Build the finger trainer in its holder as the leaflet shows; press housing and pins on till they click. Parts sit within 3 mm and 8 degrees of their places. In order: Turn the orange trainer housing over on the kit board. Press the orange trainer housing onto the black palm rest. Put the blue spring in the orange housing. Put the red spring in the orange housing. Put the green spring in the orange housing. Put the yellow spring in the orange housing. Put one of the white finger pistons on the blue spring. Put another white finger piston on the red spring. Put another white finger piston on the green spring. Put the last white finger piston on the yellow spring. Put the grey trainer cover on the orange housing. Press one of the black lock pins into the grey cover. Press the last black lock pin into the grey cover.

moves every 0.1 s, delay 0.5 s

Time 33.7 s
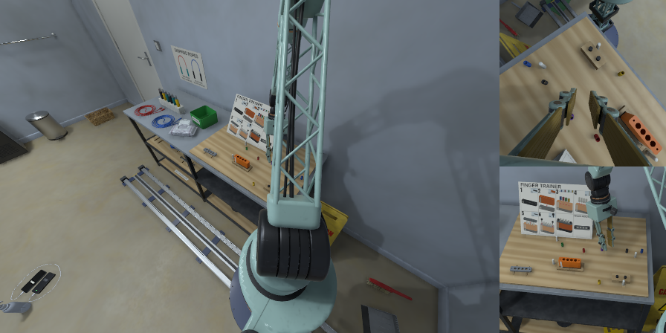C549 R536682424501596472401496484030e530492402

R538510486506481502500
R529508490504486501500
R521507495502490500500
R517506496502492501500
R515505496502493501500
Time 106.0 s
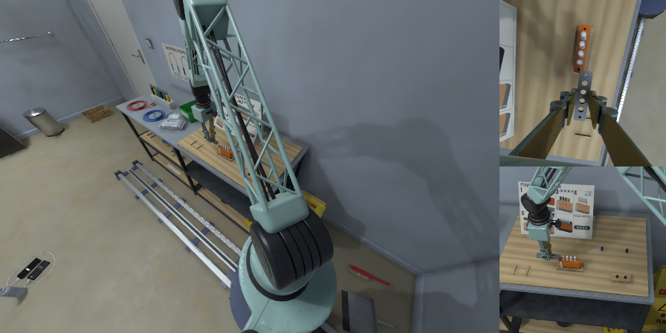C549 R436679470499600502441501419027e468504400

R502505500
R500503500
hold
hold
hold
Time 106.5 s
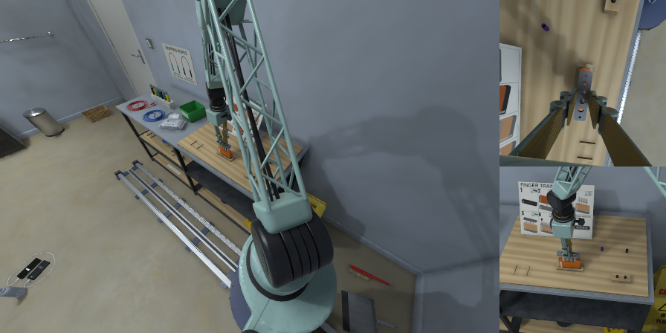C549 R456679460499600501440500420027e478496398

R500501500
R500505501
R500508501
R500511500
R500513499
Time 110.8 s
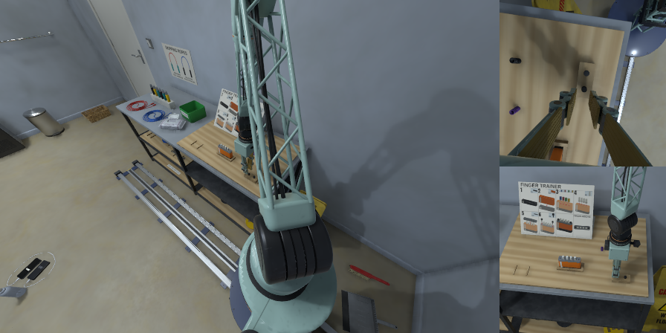C549 R496694414500600501440501420029e499492400

hold
R500503500
R500506500
R500510500
R500512500
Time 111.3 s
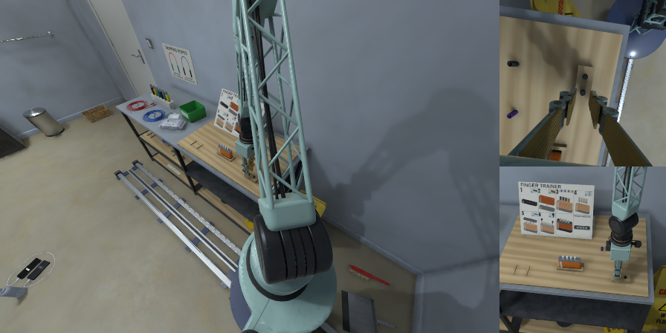C549 R497694414500600500440500420029e499493400

R500511500
R500508500
hold
hold
hold
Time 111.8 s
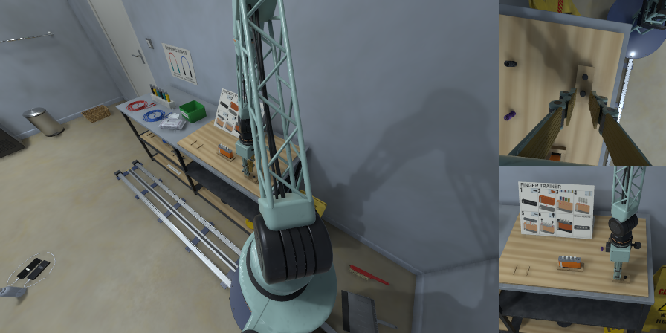C549 R497697414500600500440500420029e499495402

R500500500500500500470
hold
hold
hold
hold
hold
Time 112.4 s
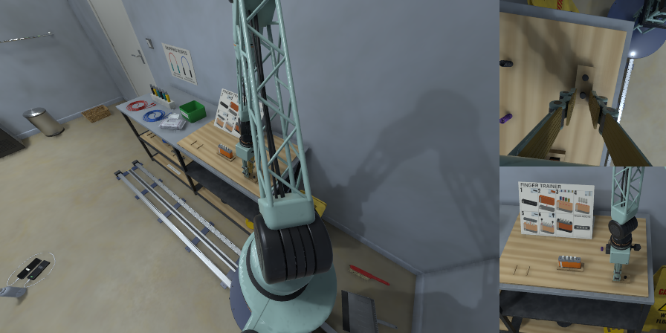C549 R497700414500600500440500420029e499498405

hold
hold
R500495500
R500489500
R500479500
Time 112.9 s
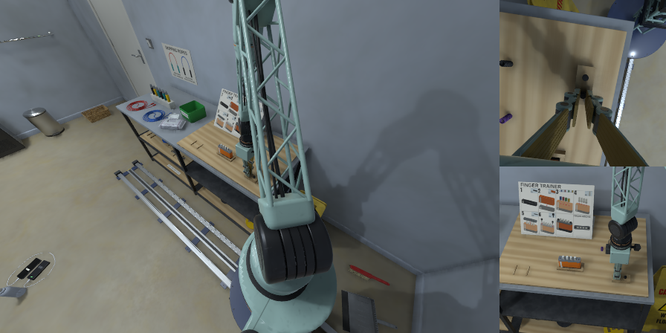C549 R497700414500600500440500420012e499498405

R498471502
R493465508
R486465515
R476472526
R467479535
R460485542
R457487546
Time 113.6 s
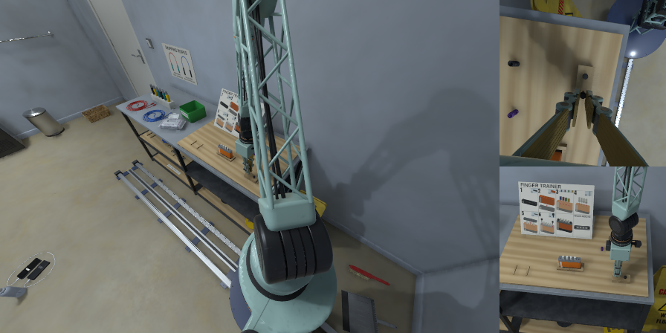C549 R497692414500600500440500420012e499491399

R456488547
R455489547
R456489546
R456489546
R458490545
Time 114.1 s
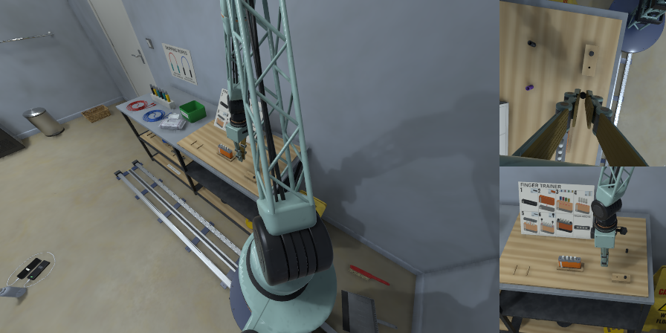C549 R484679428501600499440500420012e493483390

R460494543
R467502535
R475512526
R486521516
R494524507
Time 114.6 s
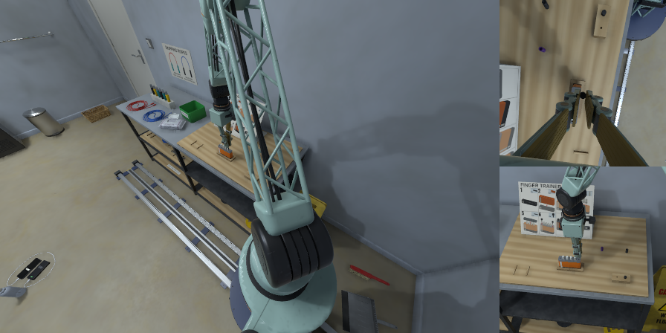C549 R462672451501600498440499420012e482489392

R499520502
R500513500502500501500
R500506500
hold
hold
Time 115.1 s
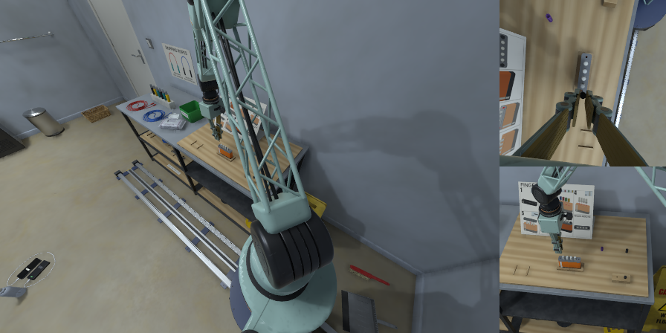C549 R446674467501600498440499420012e474499399

hold
R501501499
R501502499
R500504500
R500506500
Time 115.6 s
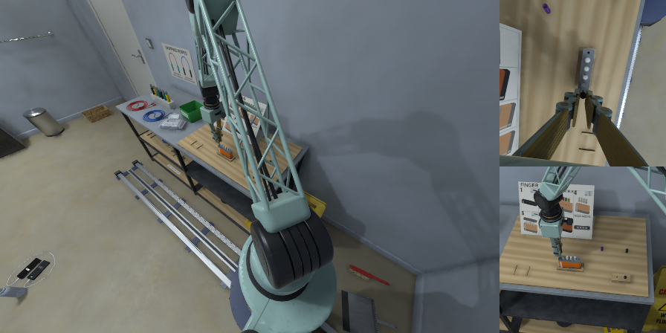C549 R446680468500600500440500420012e473502401

R500508500
R500509500
R500510500
R500511500
R500511500
R500510500
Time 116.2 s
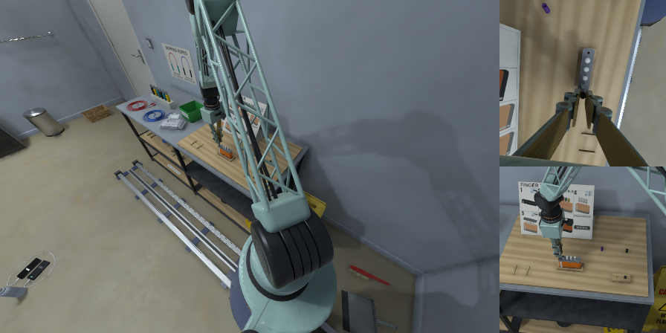C549 R446682468500600500440500420012e473503402

R500509499
R500510499
hold
hold
R500503500
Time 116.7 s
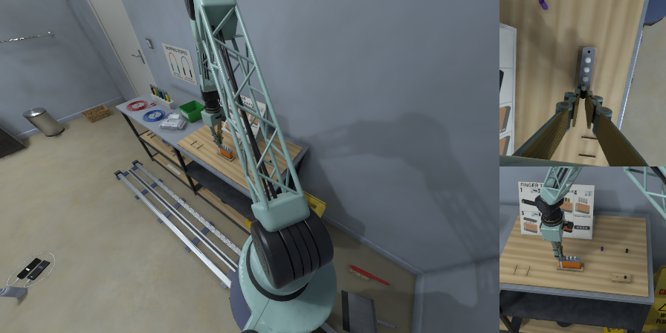C549 R446686468500600500440500420012e472506404

R500501500500500500518
R500500500
hold
hold
R500499500
R500495500
